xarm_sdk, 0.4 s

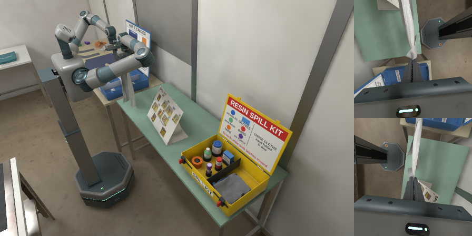R 438 -97 1286, 1 9 -100, 100 -2 0, 2. L 444 140 1263, 0 -6 -100, -100 3 0, 3. Base. Camera -177 -1665 2094, 43 65 -63, 81 -58 -4
right.set_servo_cartesian([438.2, -97.1, 1285.7, 179.7, -5.0, 89.0])
right.set_gripper_position(13)
left.set_servo_cartesian([444.0, 140.1, 1262.7, 179.8, -3.2, -91.4])
left.set_gripper_position(18)
base.move(0.0, 0.0, 0.0)

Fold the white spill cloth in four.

right.set_servo_cartesian([438.4, -97.1, 1286.1, 179.7, -5.1, 89.0])
right.set_gripper_position(0)
left.set_servo_cartesian([444.0, 140.5, 1262.6, 179.8, -3.1, -91.5])
left.set_gripper_position(39)
base.move(0.0, 0.1, 0.0)
